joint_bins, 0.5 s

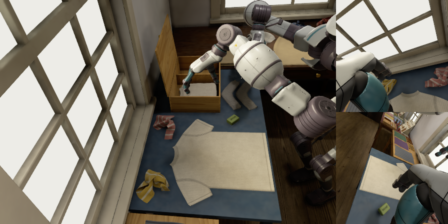R joints 117 77 -46 139 108 -79 17, 468 -217 320, -1 0 -100, 65 76 -1, 119, tips 21 -14 152, 30 130 154, 6 130 155. L joints 137 18 -71 85 65 -98 61, 831 -58 403, 0 0 -100, -100 0 0, 119, tips 22 14 152, 30 -130 154, 6 -130 154. Torso joints 311. Base. Camera 1153 883 1156, -12 -73 -67, -96 26 -11

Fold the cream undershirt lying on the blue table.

127 113 125 128 118 127 137 238 128 133 129 128 123 129 128 123 128 123 133 128 130 126 133 123 242 128 123 129 128 133 129 128 134 128 128 128 128 128
